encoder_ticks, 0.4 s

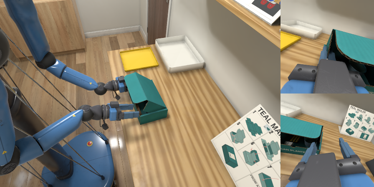R joints -35 -29 108 -79 -36 61, 426 -130 170, 96 -3 -27, 9 -90 43, 77. L joints -28 -11 76 -119 -37 130, 513 117 115, 100 7 -7, 7 -100 6, 7. Torso joints 796. Base. Camera 323 -628 867, 18 64 -75, 96 -28 -2
1648,1716,3282,1155,1636,2737,77,1728,1922,2916,694,1627,3532,7,796,0,0,2048

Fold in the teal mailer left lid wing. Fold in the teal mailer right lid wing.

1621,1713,3391,1388,1550,2324,77,1729,1922,2916,696,1627,3534,0,796,0,0,2048
